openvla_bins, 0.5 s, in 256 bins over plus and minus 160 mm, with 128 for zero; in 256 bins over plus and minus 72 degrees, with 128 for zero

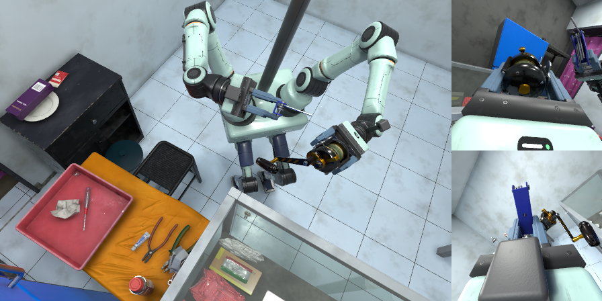R 116 -98 687, 85 36 -38, -34 93 13, 26. L 253 11 731, -74 37 -56, -55 -81 19, 76. Camera 1158, 4 -47 -88

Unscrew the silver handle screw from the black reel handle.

128 114 115 148 154 114 0 128 120 128 115 138 136 100
